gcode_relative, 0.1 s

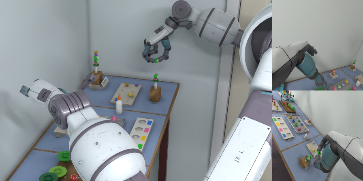R 612 -479 979, 1 -1 -100, 77 64 0, 6, tips 25 38 133, 27 73 135, 9 56 78. L 635 252 1129, 27 -72 -63, -95 -10 -29, 119, tips 21 13 152, 30 -130 154, 6 -130 154. Base. Camera -76 1231 1762, 37 -81 -45, -91 -42 2

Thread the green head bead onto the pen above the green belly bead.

T1 G91 G1 X-0.5 Y0.8 Z-1.0 A0.0 B0.0 C0.0 S0.0
